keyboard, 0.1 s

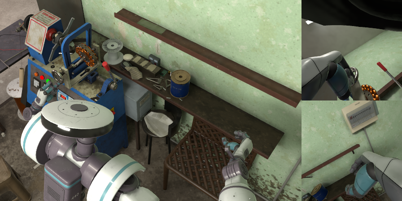R 375 1371 920, -31 50 81, 92 -4 38, 45, tips 22 25 153, 30 91 155, 6 91 154. L -560 1538 1414, 71 -19 68, 1 97 26, 0, tips 30 -55 100, 25 -63 155, 8 -54 93. Camera 1699, 0 77 64, 100 0 0

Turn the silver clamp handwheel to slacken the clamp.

L> d4 r17 s3
